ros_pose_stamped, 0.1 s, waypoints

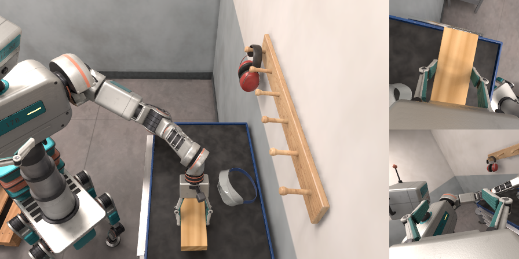R 389 -66 562, -38 92 -7, 89 35 -30, 144. L 731 256 74, 27 -27 -92, -71 -71 0, 89. Camera 1057 -144 1133, -44 51 -74, 73 68 4
right_pose: {position: {x: 0.3888, y: -0.0662, z: 0.5620}, orientation: {x: -0.494, y: -0.541, z: -0.288, w: 0.616}}
right_gripper: {position: 0.1439}
left_pose: {position: {x: 0.7313, y: 0.2561, z: 0.0738}, orientation: {x: 0.906, y: -0.375, z: 0.180, w: 0.074}}
left_gripper: {position: 0.0895}

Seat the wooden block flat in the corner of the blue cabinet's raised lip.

right_pose: {position: {x: 0.3885, y: -0.0663, z: 0.5619}, orientation: {x: -0.494, y: -0.541, z: -0.288, w: 0.616}}
right_gripper: {position: 0.1440}
left_pose: {position: {x: 0.6753, y: 0.1904, z: 0.0844}, orientation: {x: 0.905, y: -0.378, z: 0.180, w: 0.073}}
left_gripper: {position: 0.0798}
